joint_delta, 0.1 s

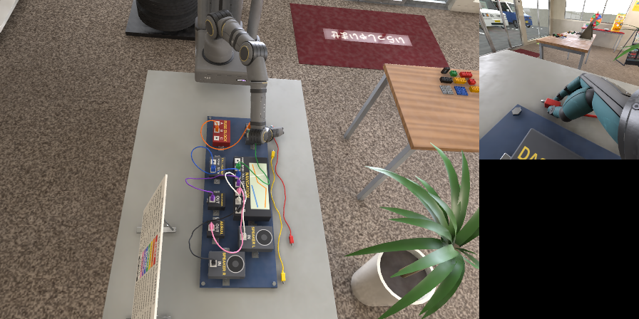R joints -32 72 -19 68 -114 -84 87, 384 266 11, -63 -4 -78, -6 100 0, 3, tips 14 27 104, 14 48 105, 5 36 55. Torso joints 580. Base. Camera 1259 -26 1184, -51 10 -85, 1 99 11

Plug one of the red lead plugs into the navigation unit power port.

R500498500502500500500497t500511496i502488496m500500498
